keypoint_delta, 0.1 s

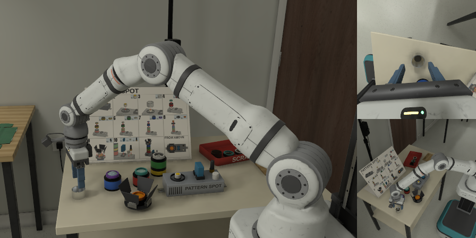R -300 600 1054, 0 100 0, -47 0 88, 62. Base. Camera 666, 1 34 94, 100 -4 0

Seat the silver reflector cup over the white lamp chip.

R500512500500501499500500499 B500500500
